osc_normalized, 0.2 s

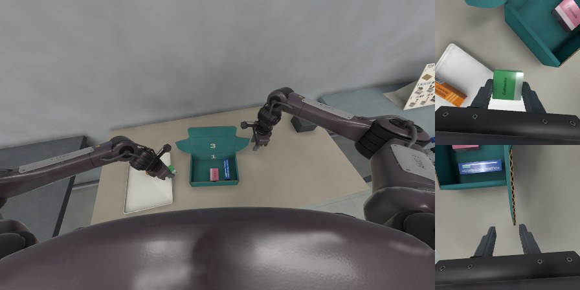R 499 -208 166, 0 7 -100, 100 0 0, 40. L 394 224 117, 14 -15 -98, -75 -67 0, 49. Base. Camera 124 -2 791, 52 -3 -85, -5 -100 0

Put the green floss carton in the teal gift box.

[0.001, -0.003, -0.001, 0.000, 0.000, 0.000, 0.27, 0.115, -0.344, 0.016, 0.004, -0.001, 0.323, 0.15, 0.000, 0.000, 0.000]
